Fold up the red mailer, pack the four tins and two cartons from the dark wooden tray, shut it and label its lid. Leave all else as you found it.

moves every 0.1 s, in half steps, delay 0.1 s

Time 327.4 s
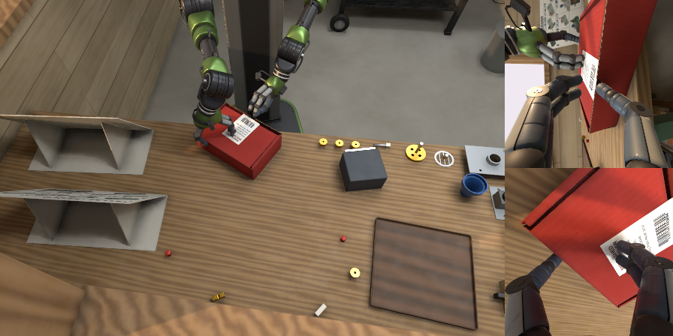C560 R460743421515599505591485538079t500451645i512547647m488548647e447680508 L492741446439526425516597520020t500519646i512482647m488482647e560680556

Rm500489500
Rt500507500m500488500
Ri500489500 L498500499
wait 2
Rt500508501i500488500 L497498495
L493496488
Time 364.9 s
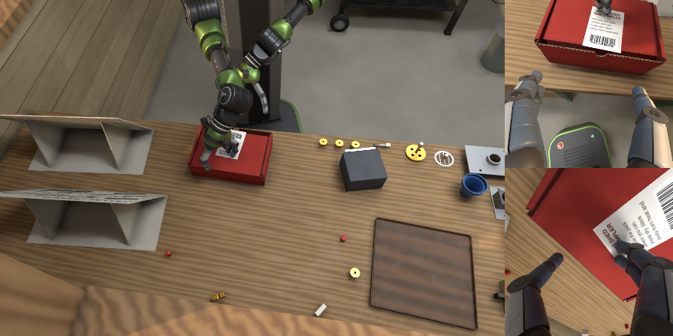C560 R464739397493600493575510566076t500453646i512546647m488546647e453676494 L487738450491570429401500513126t500575645i512426647m488426646e562680554

R517502568 L585436501
R511520545 L580444497
R504524516m500499500 L566458495498500499500
R499518502 L552472493
R498506499 L533486493
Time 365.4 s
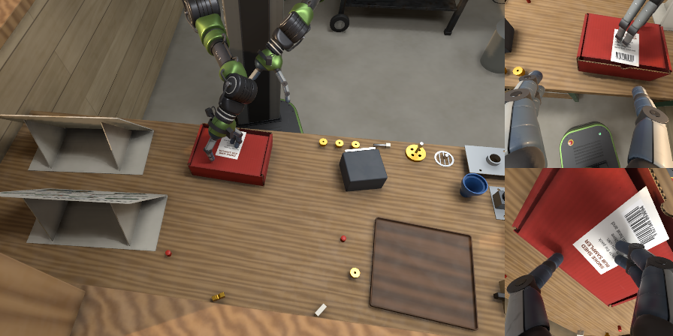C560 R466741405493599493575510566076t500453646i512546646m488546646e452678501 L504726450490569429401500514126t500575645i512426647m488426646e563678564

R498490499
R482484505
R459484513
R456500516
R473520513
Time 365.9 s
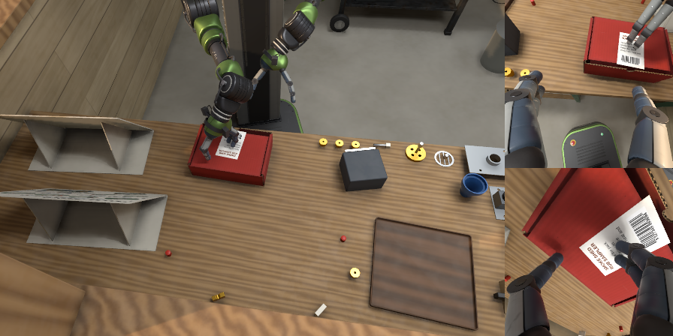C560 R461739406492599493575510566076t500453646i512546647m488546647e450679504 L506726449491569429401500513126t500575645i512426647m488426646e563677566

R490526505
hold
R499504502
R499490502
R505484525
